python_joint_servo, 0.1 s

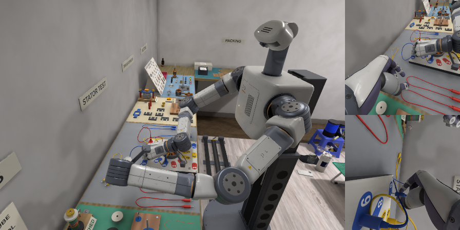R joints 53 13 -87 91 -11 -86 34, 597 -24 60, 51 -60 -61, 81 57 12, 2, tips 15 35 124, 16 58 125, 7 45 64, -10 43 57, -22 42 51. L joints 63 33 -49 55 102 -88 -36, 612 198 157, -43 -25 -87, -51 86 0, 8, tips 15 -30 125, 15 -63 125, 6 -43 74, -10 -40 66, -22 -39 60. Torso joints 717. Base. Camera 550 777 744, -9 -87 -48, -100 9 3
right.servo_j([0.929, 0.229, -1.520, 1.595, -0.198, -1.499, 0.590])
right.gripper.move(0.002)
right.move_thumb(0.015, 0.035, 0.124)
right.move_index(0.016, 0.058, 0.125)
right.move_middle(0.007, 0.045, 0.064)
right.move_ring(-0.010, 0.043, 0.057)
right.move_little(-0.022, 0.042, 0.051)
left.servo_j([1.097, 0.568, -0.850, 0.958, 1.785, -1.533, -0.622])
left.gripper.move(0.008)
left.move_thumb(0.015, -0.030, 0.125)
left.move_index(0.015, -0.063, 0.125)
left.move_middle(0.006, -0.043, 0.074)
left.move_ring(-0.010, -0.040, 0.066)
left.move_little(-0.022, -0.039, 0.060)
torso.move(0.717)
base.move(0.000, 0.000, 0.000)

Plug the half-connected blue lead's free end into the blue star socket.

right.servo_j([0.923, 0.227, -1.523, 1.585, -0.205, -1.494, 0.596])
right.gripper.move(0.000)
right.move_thumb(0.016, 0.042, 0.122)
right.move_index(0.017, 0.051, 0.123)
right.move_ring(-0.011, 0.043, 0.056)
right.move_little(-0.021, 0.042, 0.051)
left.move_index(0.015, -0.064, 0.126)
left.move_middle(0.006, -0.043, 0.075)
left.move_ring(-0.010, -0.041, 0.066)
left.move_little(-0.021, -0.039, 0.060)
